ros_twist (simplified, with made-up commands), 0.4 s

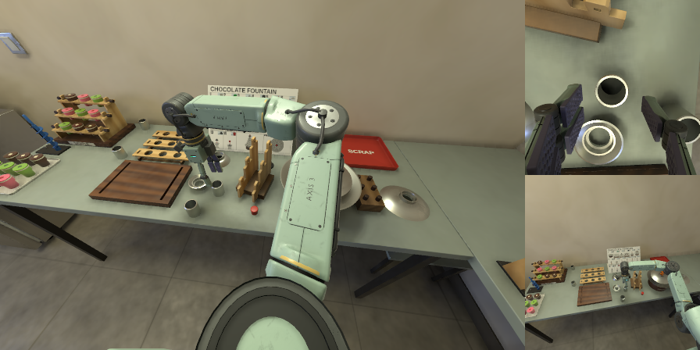R 657 245 100, -1 -15 -99, -100 6 0, 62. Base. Camera 237 10 551, 70 9 -71, 12 -99 0

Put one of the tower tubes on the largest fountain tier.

twist: {linear: {x: 0.000, y: -0.004, z: -0.023}, angular: {x: 0.00, y: 0.00, z: 0.00}}
gripper: {position: 0.062}
cmd_vel: {linear: {x: 0.000, y: 0.000}, angular: {z: 0.000}}
